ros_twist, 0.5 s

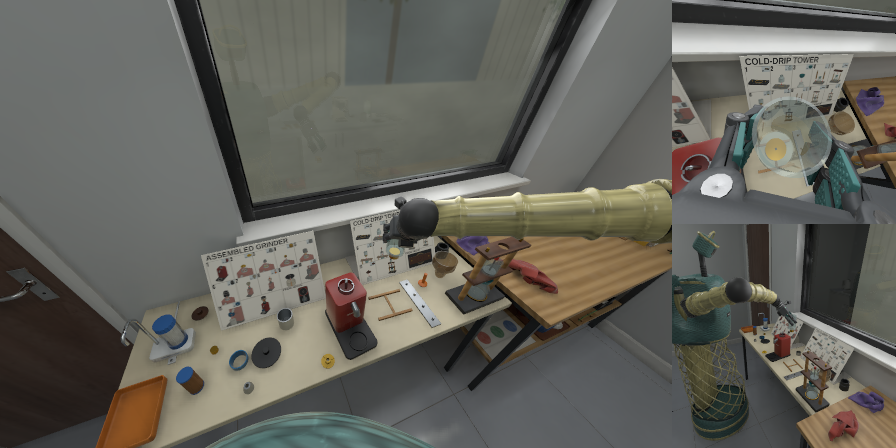R 710 -4 389, 65 12 -75, 17 -98 -1, 59. Base. Camera 134 25 842, 76 23 -60, 29 -96 0

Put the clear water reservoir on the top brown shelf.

twist: {linear: {x: 0.109, y: -0.205, z: 0.010}, angular: {x: -0.01, y: 0.00, z: -0.10}}
gripper: {position: 0.051}
cmd_vel: {linear: {x: 0.000, y: 0.000}, angular: {z: 0.000}}
